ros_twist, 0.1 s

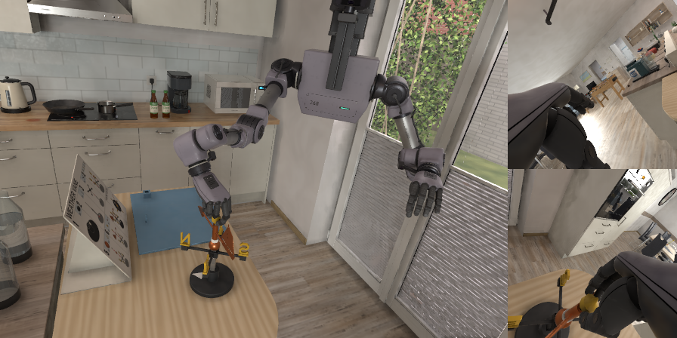R 673 -213 246, 1 0 -100, 33 95 0, 24, tips 15 27 124, 22 66 125, 5 66 125, -11 40 66, -27 38 59. L 500 313 332, 54 -9 -84, -82 16 -54, 96, tips 15 12 123, 26 -105 124, 5 -106 125, -16 -106 122, -40 -102 103. Base. Camera 1372 87 765, -87 -25 -42, -33 94 11

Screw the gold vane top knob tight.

right_twist: {linear: {x: 0.000, y: 0.000, z: 0.000}, angular: {x: -0.03, y: -0.03, z: -1.25}}
right_gripper: {position: 0.019}
right_thumb: {thumb_x: 0.000, thumb_y: 0.000, thumb_z: 0.000}
right_index: {index_x: 0.000, index_y: 0.000, index_z: 0.000}
right_middle: {middle_x: 0.000, middle_y: 0.000, middle_z: 0.000}
right_ring: {ring_x: 0.000, ring_y: 0.000, ring_z: 0.000}
right_little: {little_x: 0.000, little_y: 0.000, little_z: 0.000}
left_twist: {linear: {x: 0.000, y: 0.000, z: 0.000}, angular: {x: 0.00, y: 0.00, z: 0.00}}
left_gripper: {position: 0.096}
left_thumb: {thumb_x: 0.000, thumb_y: 0.000, thumb_z: 0.000}
left_index: {index_x: 0.000, index_y: 0.000, index_z: 0.000}
left_middle: {middle_x: 0.000, middle_y: 0.000, middle_z: 0.000}
left_ring: {ring_x: 0.000, ring_y: 0.000, ring_z: 0.000}
left_little: {little_x: 0.000, little_y: 0.000, little_z: 0.000}
cmd_vel: {linear: {x: 0.000, y: 0.000}, angular: {z: 0.00}}
